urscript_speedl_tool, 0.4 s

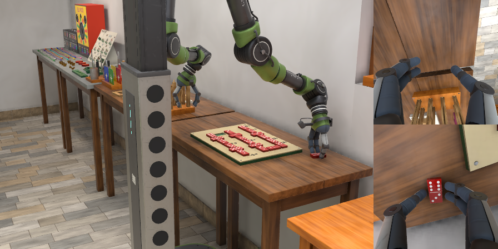R 491 632 1711, 0 100 0, -20 0 98, 35, tips 0 -27 145, 12 26 147, -12 26 147. L -9 551 2186, 0 100 0, -98 0 -21, 60, tips 0 39 146, 12 -38 147, -12 -38 147. Base. Camera 1452, -1 29 96, 100 2 0

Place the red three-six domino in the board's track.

speedl(in_tool([0.000, 0.000, 0.001, 0.00, 0.00, 0.00]), a=5) # right
rq_move(186) # right
set_thumb([0.000, 0.006, 0.000]) # right
set_index([0.000, -0.006, 0.000]) # right
set_middle([0.000, -0.008, 0.000]) # right
speedl(in_tool([0.000, 0.000, 0.000, 0.00, 0.00, 0.00]), a=5) # left
rq_move(133) # left
set_thumb([0.000, 0.000, 0.000]) # left
set_index([0.000, 0.000, 0.000]) # left
set_middle([0.000, 0.000, 0.000]) # left
set_base([0.000, 0.000, 0.000])
